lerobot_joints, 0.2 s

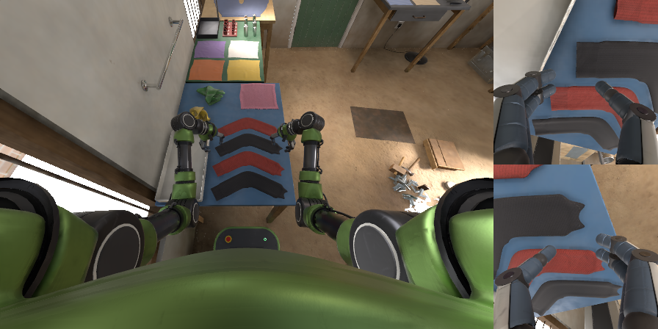R joints 5 14 99 42 -93 119, 572 -176 852, 3 7 -100, -40 -91 -8, 55, tips 0 -36 145, 12 36 147, -12 36 147. L joints 4 13 99 40 -91 122, 573 170 852, 3 -7 -100, 45 -89 8, 54, tips 0 36 146, 12 -35 147, -12 -35 147. Torso joints 589. Base. Head 0 63. Camera 97 0 1575, 45 0 -89, 0 -100 0
{"right_j1.pos": 4.6, "right_j2.pos": 13.6, "right_j3.pos": 98.6, "right_j4.pos": 41.6, "right_j5.pos": -93.2, "right_j6.pos": 118.9, "right_grip.pos": 43, "right_thumb_x.pos": 0.0, "right_thumb_y.pos": -36.2, "right_thumb_z.pos": 145.4, "right_index_x.pos": 11.5, "right_index_y.pos": 35.6, "right_index_z.pos": 146.7, "right_middle_x.pos": -11.5, "right_middle_y.pos": 35.6, "right_middle_z.pos": 146.7, "left_j1.pos": 3.6, "left_j2.pos": 13.2, "left_j3.pos": 99.2, "left_j4.pos": 40.1, "left_j5.pos": -91.1, "left_j6.pos": 122.2, "left_grip.pos": 43, "left_thumb_x.pos": 0.0, "left_thumb_y.pos": 36.4, "left_thumb_z.pos": 145.6, "left_index_x.pos": 11.5, "left_index_y.pos": -35.2, "left_index_z.pos": 146.7, "left_middle_x.pos": -11.5, "left_middle_y.pos": -35.2, "left_middle_z.pos": 146.7, "t1.pos": 589.4, "forward.pos": 0.0, "left.pos": 0.0, "turn_left.pos": 0.0, "pan.pos": 0.0, "tilt.pos": 63.1}

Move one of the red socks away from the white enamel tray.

{"right_j1.pos": 2.6, "right_j2.pos": 20.0, "right_j3.pos": 89.6, "right_j4.pos": 40.0, "right_j5.pos": -90.3, "right_j6.pos": 118.4, "right_grip.pos": 40, "right_thumb_x.pos": 0.0, "right_thumb_y.pos": -35.2, "right_thumb_z.pos": 145.4, "right_index_x.pos": 11.5, "right_index_y.pos": 34.6, "right_index_z.pos": 146.7, "right_middle_x.pos": -11.5, "right_middle_y.pos": 34.6, "right_middle_z.pos": 146.7, "left_j1.pos": 1.4, "left_j2.pos": 19.5, "left_j3.pos": 90.4, "left_j4.pos": 38.0, "left_j5.pos": -87.4, "left_j6.pos": 122.6, "left_grip.pos": 43, "left_thumb_x.pos": 0.0, "left_thumb_y.pos": 36.0, "left_thumb_z.pos": 145.6, "left_index_x.pos": 11.5, "left_index_y.pos": -34.8, "left_index_z.pos": 146.7, "left_middle_x.pos": -11.5, "left_middle_y.pos": -34.8, "left_middle_z.pos": 146.7, "t1.pos": 589.5, "forward.pos": 0.1, "left.pos": 0.1, "turn_left.pos": 0.0, "pan.pos": 0.1, "tilt.pos": 63.0}
